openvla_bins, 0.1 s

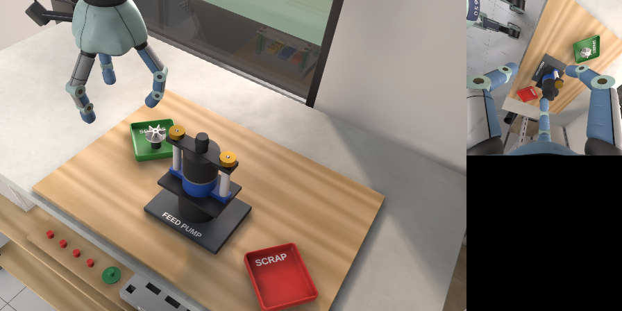R -167 -89 618, -9 70 71, 56 -56 62, 83, tips 0 -55 147, 40 23 147, -40 23 147. Camera 689, 9 -70 -71

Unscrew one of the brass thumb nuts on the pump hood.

136 130 128 124 156 157 116 128 131 128 126 127 128 130 127 128
